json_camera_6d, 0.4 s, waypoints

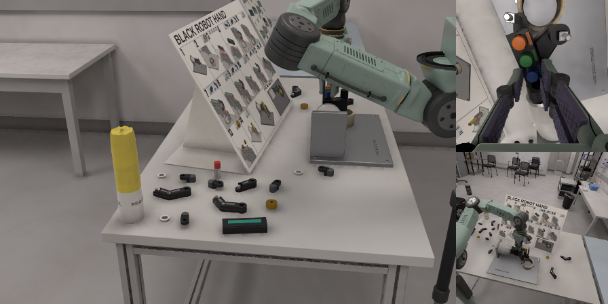R 288 -182 1447, 2 90 43, 88 19 -44, 24. Base. Camera 609, -2 -90 -43
{"arm": {"position": [0.288, -0.182, 1.447], "rotation": [0.483, -0.386, 0.786, 0.875, 0.192, -0.444], "gripper": 0.024}, "base": [0.000, 0.000, 0.000]}

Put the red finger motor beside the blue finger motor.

{"arm": {"position": [0.270, -0.207, 1.408], "rotation": [0.491, -0.392, 0.778, 0.870, 0.193, -0.453], "gripper": 0.036}, "base": [0.000, 0.000, 0.000]}
